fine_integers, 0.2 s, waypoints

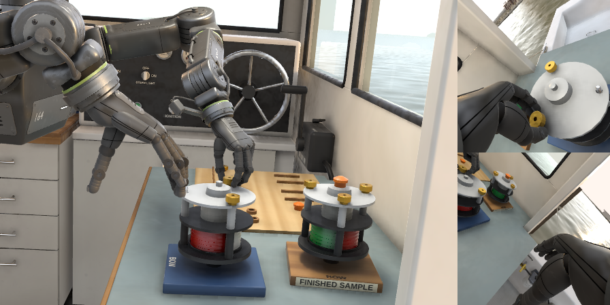R 423 -440 269, 0 1 -100, 94 34 0, 81, tips 13 -10 103, 18 89 104, 3 90 105, -11 90 102, -24 88 86. L 495 -37 173, 0 0 -100, -82 58 0, 24, tips 12 -21 105, 20 -58 105, 5 -57 105, -8 -34 55, -18 -33 50. Base. Camera 596 -1068 467, -10 97 -23, 99 12 7
42288,-44036,26867,-18030,-25670,-65,8060,1254,-1038,10328,1775,8900,10427,331,8962,10528,-1055,8991,10218,-2367,8784,8576,49529,-3722,17302,14461,-27882,-53,2405,1233,-2095,10487,2002,-5771,10523,524,-5749,10467,-839,-3400,5545,-1804,-3281,5011,0,0,0

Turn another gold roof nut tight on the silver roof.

42344,-44034,26846,-18029,-25672,-53,8060,1252,-1034,10330,1776,8898,10428,330,8961,10529,-1056,8989,10218,-2367,8783,8577,50391,-5287,17439,14462,-27878,-60,2287,1241,-2056,10453,2015,-5719,10512,521,-5757,10464,-845,-3369,5463,-1757,-3299,4922,-11,-5,-1
